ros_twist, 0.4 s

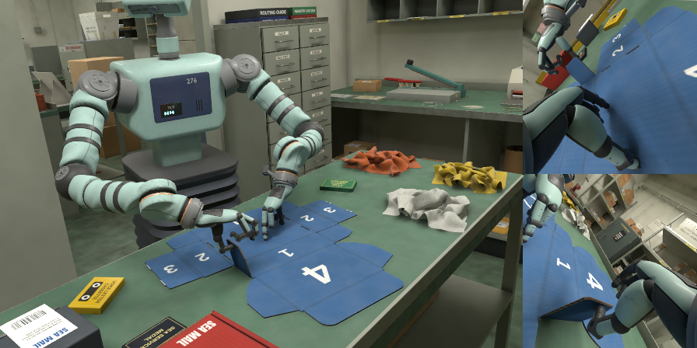R 607 -107 70, 29 32 -90, 45 78 43, 24, tips 17 14 90, 13 65 92, 5 36 62. L 477 50 12, 1 -1 -100, -51 86 -1, 57, tips 13 10 103, 13 -84 105, 5 -36 62. Base. Camera 1354 -489 510, -82 48 -32, 52 85 -7

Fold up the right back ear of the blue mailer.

right_twist: {linear: {x: -0.013, y: 0.084, z: -0.020}, angular: {x: -0.36, y: -0.04, z: 0.37}}
right_gripper: {position: 0.025}
right_thumb: {thumb_x: -0.006, thumb_y: -0.001, thumb_z: -0.001}
right_index: {index_x: 0.000, index_y: 0.000, index_z: 0.000}
right_middle: {middle_x: 0.000, middle_y: 0.000, middle_z: 0.000}
left_twist: {linear: {x: 0.000, y: 0.000, z: 0.000}, angular: {x: 0.00, y: 0.00, z: 0.00}}
left_gripper: {position: 0.043}
left_thumb: {thumb_x: 0.000, thumb_y: 0.000, thumb_z: 0.000}
left_index: {index_x: 0.000, index_y: 0.000, index_z: 0.000}
left_middle: {middle_x: 0.000, middle_y: 0.000, middle_z: 0.000}
cmd_vel: {linear: {x: 0.000, y: 0.000}, angular: {z: 0.000}}
